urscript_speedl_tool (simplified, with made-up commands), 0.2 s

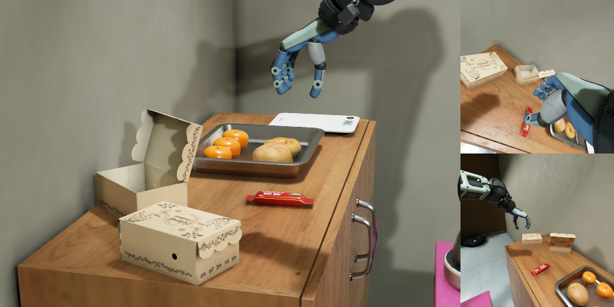R 106 220 1167, -3 100 3, -91 -4 40, 39, tips 13 14 104, 18 66 105, 3 67 105, -10 65 102, -23 65 92. Camera 462, 0 27 96, 100 1 0

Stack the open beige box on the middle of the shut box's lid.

speedl(in_tool([0.114, 0.164, 0.102, -0.06, -0.01, 0.15]), a=5)
rq_move(154)
set_thumb([-0.004, -0.027, 0.009])
set_index([0.000, 0.000, 0.000])
set_middle([0.000, -0.018, 0.005])
set_ring([0.000, -0.007, 0.000])
set_little([0.000, -0.005, -0.001])
